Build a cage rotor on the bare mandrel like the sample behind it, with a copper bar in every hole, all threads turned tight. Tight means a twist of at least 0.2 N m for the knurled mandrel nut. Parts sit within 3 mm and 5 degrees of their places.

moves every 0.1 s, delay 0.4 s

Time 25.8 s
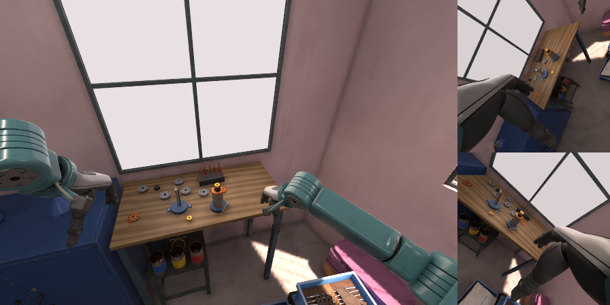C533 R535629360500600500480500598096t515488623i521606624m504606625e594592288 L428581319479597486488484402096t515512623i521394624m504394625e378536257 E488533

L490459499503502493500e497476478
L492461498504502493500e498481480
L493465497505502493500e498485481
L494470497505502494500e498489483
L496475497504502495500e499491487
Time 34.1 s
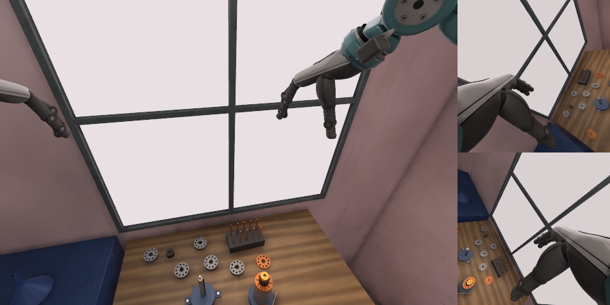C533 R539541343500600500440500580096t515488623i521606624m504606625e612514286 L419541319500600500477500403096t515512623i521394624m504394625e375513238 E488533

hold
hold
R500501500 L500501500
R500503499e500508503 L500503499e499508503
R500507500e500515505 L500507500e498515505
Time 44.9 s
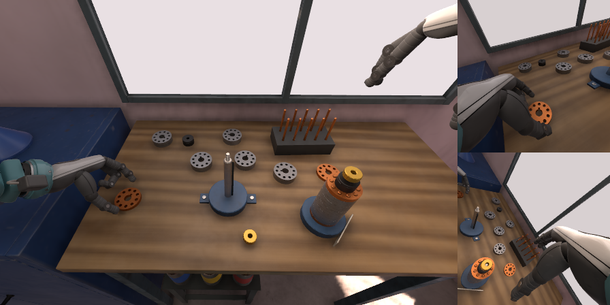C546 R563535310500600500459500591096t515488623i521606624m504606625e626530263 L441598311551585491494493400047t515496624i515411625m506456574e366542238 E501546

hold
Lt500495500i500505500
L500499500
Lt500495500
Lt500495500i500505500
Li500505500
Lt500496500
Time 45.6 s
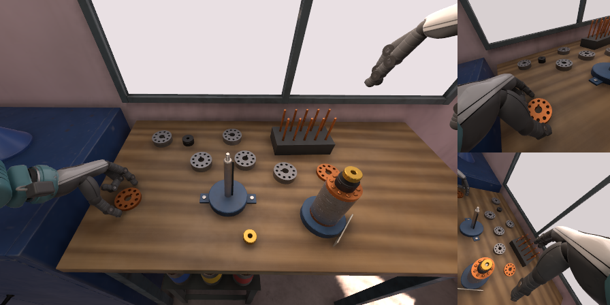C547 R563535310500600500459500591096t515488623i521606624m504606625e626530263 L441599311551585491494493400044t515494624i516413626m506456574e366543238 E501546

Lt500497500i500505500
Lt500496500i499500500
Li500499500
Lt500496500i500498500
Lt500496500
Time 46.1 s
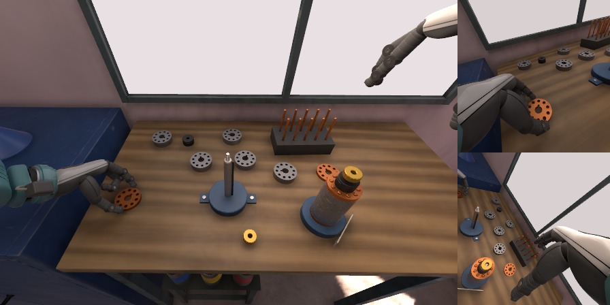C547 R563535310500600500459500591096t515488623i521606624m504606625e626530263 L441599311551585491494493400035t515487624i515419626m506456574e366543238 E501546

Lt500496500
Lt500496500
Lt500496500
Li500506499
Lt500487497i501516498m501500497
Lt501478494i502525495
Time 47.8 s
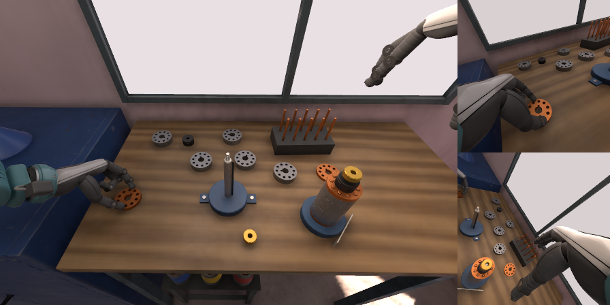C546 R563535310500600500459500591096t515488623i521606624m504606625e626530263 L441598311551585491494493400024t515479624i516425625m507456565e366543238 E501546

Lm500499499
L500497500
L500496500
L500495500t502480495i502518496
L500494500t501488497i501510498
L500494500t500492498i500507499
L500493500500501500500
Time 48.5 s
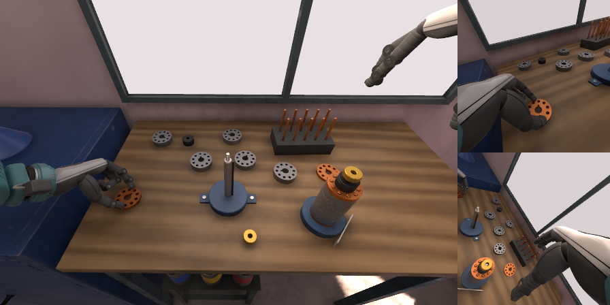C547 R563535310500600500459500591096t515488623i521606624m504606625e626530263 L441597311551586491494493400024t515479624i516425625m507455563e366543238 E501546

L500487500500502500500t501491498i501509499
L499479500500503500500t501488498i501512498
L500469501500506500500t501485497i501515497
L500462501500509500500t501483496i501517496
L502455501500512500500t502480495i502520496
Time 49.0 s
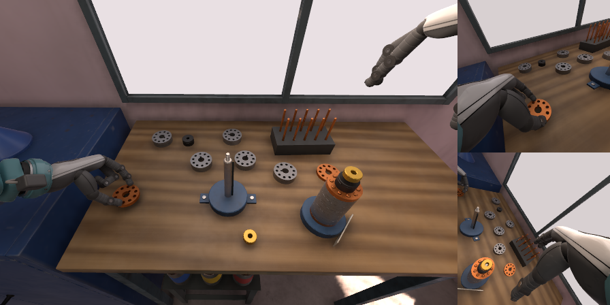C547 R563535310500600500459500591096t515488623i521606624m504606625e626530263 L441593311551586490493493401024t515478624i515424625m507455563e366542237 E501546

L504450501500515499500t502478494i502522495
L510449501501516499500e505500524
L517451501501517500500i502522495e507501532
L528457501500518500500
L537465502500518500500
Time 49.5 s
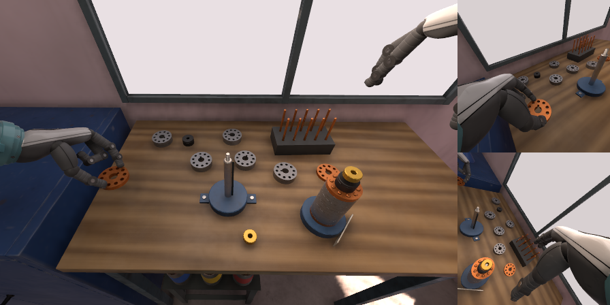C546 R563535310500600500459500591096t515488623i521606624m504606625e626530263 L441572311548586482475493403024t515478624i515424625m507455563e366540240 E501546

L544473502500516499500
L548478501500515499500
L551482501501515500500
L552485502501515500500e537493545
L553488502500515499500e539492540
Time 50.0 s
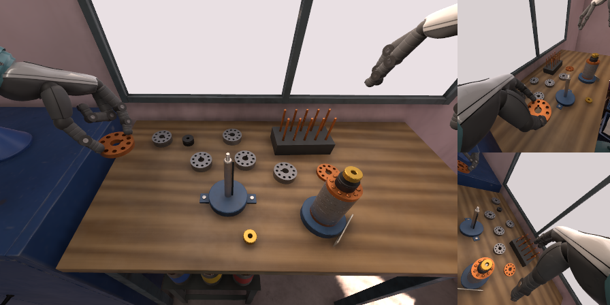C547 R563535310500600500459500591096t515488623i521606624m504606625e626530263 L459550311540585467444494418024t515478624i515424625m507455563e374541264 E501546

L552492501500515499500
L550500501501516499500
L546508501501516499500
L535518501500514499500
L522525501500512499500
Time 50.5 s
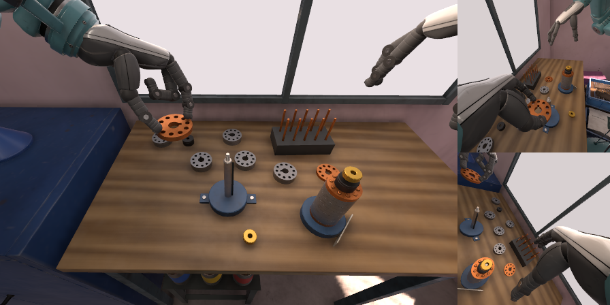C546 R563535310500600500459500591096t515488623i521606624m504606625e626530263 L484544312530586458424495435024t515478624i515424625m507455563e395538287 E501546

L510525501501509499500
L503521500501506499500
L500513500
L500507500
L500502500500500500500
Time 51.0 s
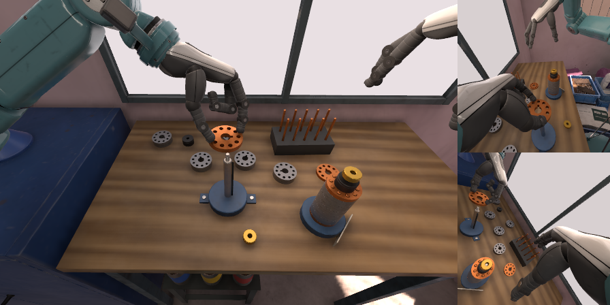C547 R563535310500600500459500591096t515488623i521606624m504606625e626530263 L499553312520586452411496455024t515478624i515424625m507455563e410544296 E501546

L499501500
hold
hold
hold
hold
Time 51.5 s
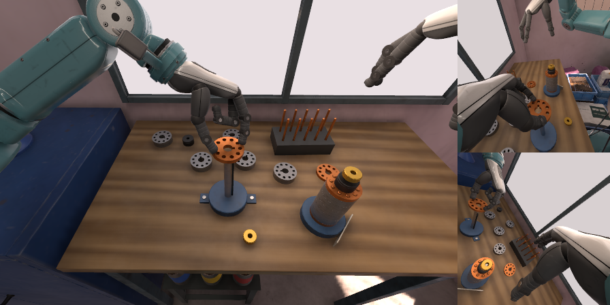C547 R563535310500600500459500591096t515488623i521606624m504606625e626530263 L500558312519586452409497458024t515478624i515424625m507455563e410547296 E501546

hold
L500501500
L500504500499500499500
L500509500498501498500
L500512501498501497500
L500513501
L500513500499500499500
L500513500e497504498
L500515500
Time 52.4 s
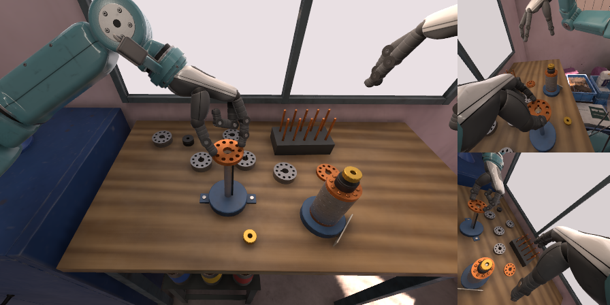C547 R563535310500600500459500591096t515488623i521606624m504606625e626530263 L500560312520585451409498459024t515478624i515424625m507455563e409550295 E501546

L500520500
L500527500
L500533500
L500536500
L500536500
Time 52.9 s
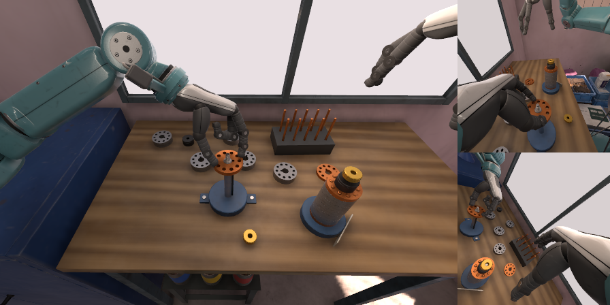C547 R563535310500600500459500591096t515488623i521606624m504606625e626530263 L500568312522584450409499459024t515478624i515424625m507455563e408554294 E501546

L500533500
L500526500
L499517500
L499510501
L500505501
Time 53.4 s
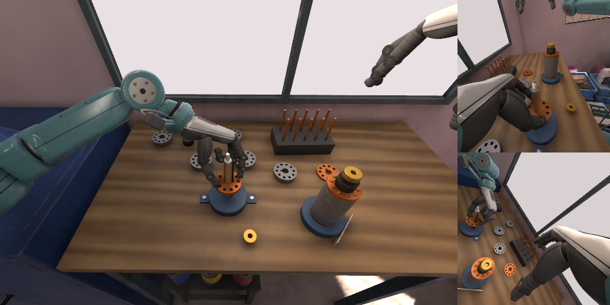C547 R563535310500600500459500591096t515488623i521606624m504606625e626530263 L500586312522584449409499459024t515478624i515424625m507455563e407563290 E501546

L500502500
hold
hold
hold
hold
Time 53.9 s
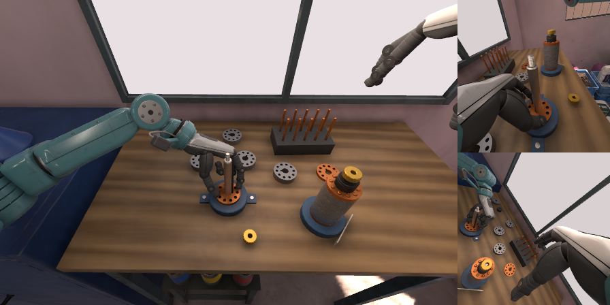C547 R563535310500600500459500591096t515488623i521606624m504606625e626530263 L499593312522584450409499459024t515478624i515424625m507455563e407566289 E501546

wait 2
L500500500t502481495i502519496m500500501
L500501500t501495499i501506499m500501505
Lt500512501i500491501m500501506
Lt500518500i500486500m500502508
Lt500520500i499483500m500500507
Lt500511499
Lt500503500i500497500m500499503
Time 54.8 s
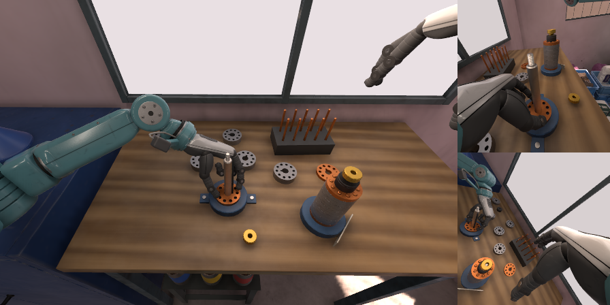C546 R563535310500600500459500591096t515488623i521606624m504606625e626530263 L499593312522584450409499459028t515482625i516422626m507456568e407566289 E501546

L500499500i500501500
L500497500i500502500
L499492502
L497485507e500489505
L495480516500499500500
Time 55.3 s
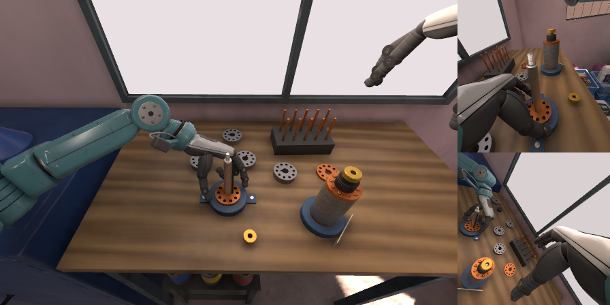C547 R563535310500600500459500591096t515488623i521606624m504606625e626530263 L499593312522584450409499459049t515497624i515409626m507456574e407566289 E501546

L493478529501495500500
L497481538501489500500
L508490541502480501500
L518498538503474501500
L525506530503471501500
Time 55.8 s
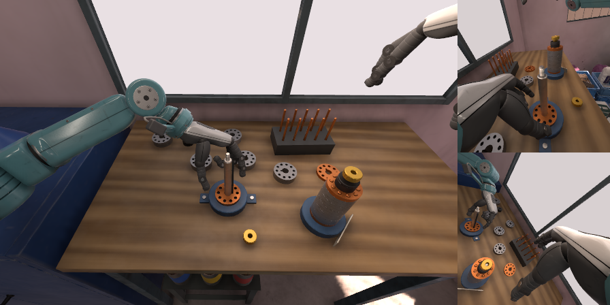C547 R563535310500600500459500591096t515488623i521606624m504606625e626530263 L497585319523584451410499456048t515496625i515410625m507456574e408561291 E501546

L526510522502473501500
L521512515502479501500
L515510509502486501500e506499502
L508508504501492500500e503499501
L503505501501497500500
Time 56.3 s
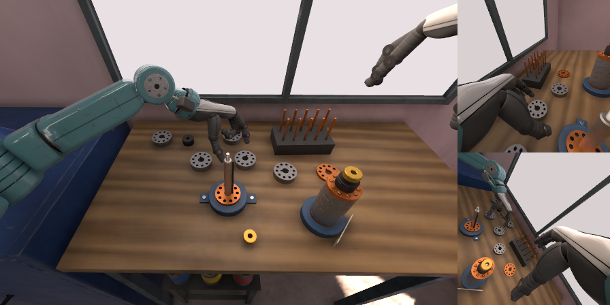C546 R563535310500600500459500591096t515488623i521606624m504606625e626530263 L507585338540586467437499422048t515496625i515410625m507456574e413558295 E501546

L501503500
hold
hold
hold
hold
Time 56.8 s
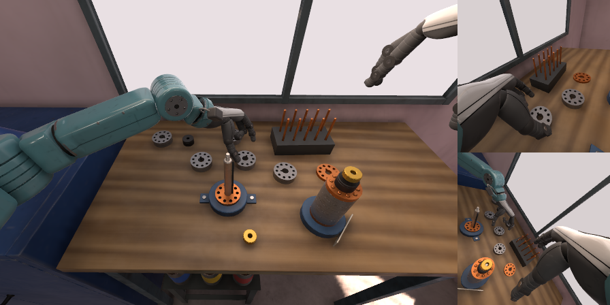C547 R563535310500600500459500591096t515488623i521606624m504606625e626530263 L511589340543587474449500414048t515496625i515410625m507456574e415558295 E501546

hold
L500503500
L500506500
L500512500
L500517499
L500519499
L500517500
L500512500
L500508500
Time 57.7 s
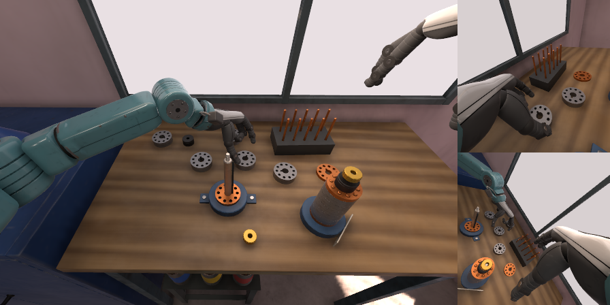C547 R563535310500600500459500591096t515488623i521606624m504606625e626530263 L511592340543587474449500414048t515496625i515410625m507456574e415561295 E501546

hold
hold
hold
Lt500496500i500505500
hold
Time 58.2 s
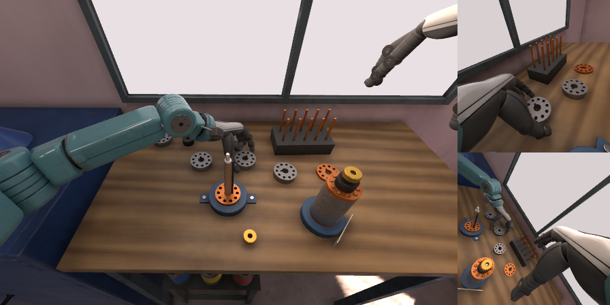C547 R563535310500600500459500591096t515488623i521606624m504606625e626530263 L511599340543587475449500414048t515496625i515410625m507456574e416564294 E501546

Lt500496500i500505500
Lt500496500i500505500
Li500505500
Lt500497500i500505500
Lt500497500i501500500
Lt500497500i500499500
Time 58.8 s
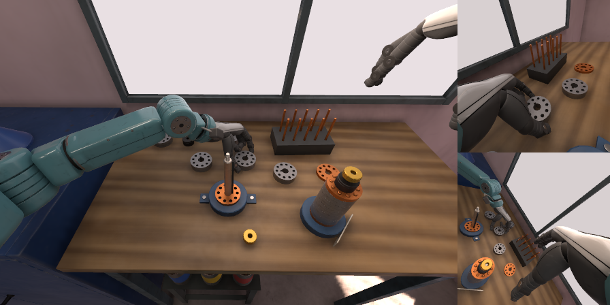C547 R563535310500600500459500591096t515488623i521606624m504606625e626530263 L511599340543587475449500414042t515492625i515415625m507456574e416564294 E501546

Lt500496500i500499500
Lt501497500i500505500
Lt501490499i501513499m500500497
Lt501484498i501519498
L500499500t501482497i502518497m500500497
L500496500t501480497i502520497m500500497
L500488500500502500500m500500497
L500477501500505500500m500500497
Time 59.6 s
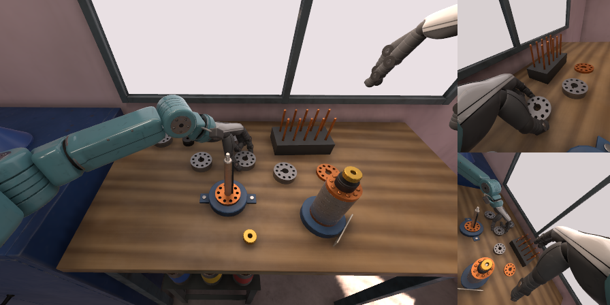C547 R563535310500600500459500591096t515488623i521606624m504606625e626530263 L511599340543587475449500414034t515487624i515420626m507456572e416564294 E501546

L500465501500511500500m500500497
L500453500500517500500
L499446495500522500500m500500497
L497443487500526500500
L493445478500528500500m500500497
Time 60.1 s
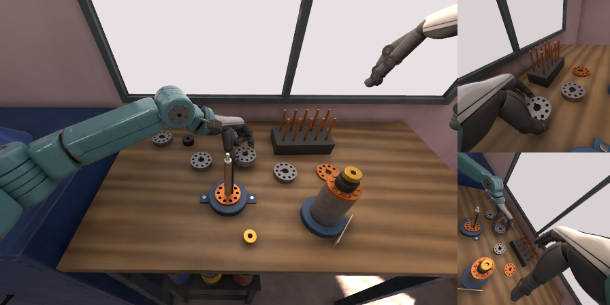C547 R563535310500600500459500591096t515488623i521606624m504606625e626530263 L511590340540587471442500419034t514487624i515421626m507456568e417559296 E501546

L489449469500528500500e506475505
L487455462500528500500e503478503
L485461458499529500500t503480497m500499499e503482502
L487473461499530500500
L489490468499529500500
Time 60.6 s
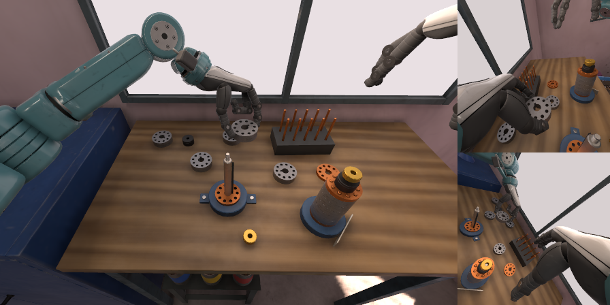C547 R563535310500600500459500591096t515488623i521606624m504606625e626530263 L508562331523587456411500453034t514487624i515421626m507456564e422546300 E501546

L493507478499524501500
L497519489500517501500
L500519497500511500500
L501513500499505500500
L500506500
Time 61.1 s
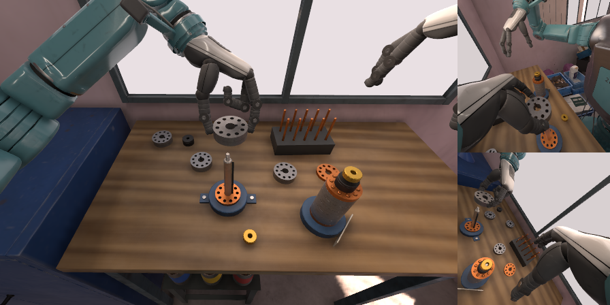C547 R563535310500600500459500591096t515488623i521606624m504606625e626530263 L500552313499587450400500503034t515487624i515421626m507455563e426542301 E501546

L500502499500500501500
hold
hold
hold
hold
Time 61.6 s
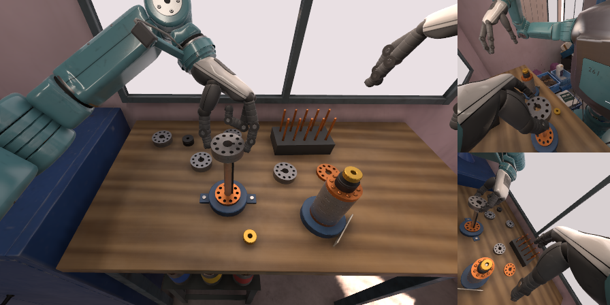C547 R563535310500600500459500591096t515488623i521606624m504606625e626530263 L500558312494587450401500513034t515487624i515421626m507455563e428545301 E501546

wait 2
L500502501
L500504501
L500508500
L500511500501501499500
L500512500
L500512501
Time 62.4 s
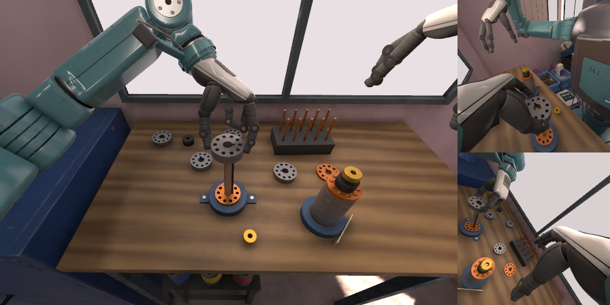C547 R563535310500600500459500591096t515488623i521606624m504606625e626530263 L500559312494587450401500513034t515487624i515421626m507455563e428546301 E501546

L500512500
L500513500
L500518500
L500525500e496510497
L500531500
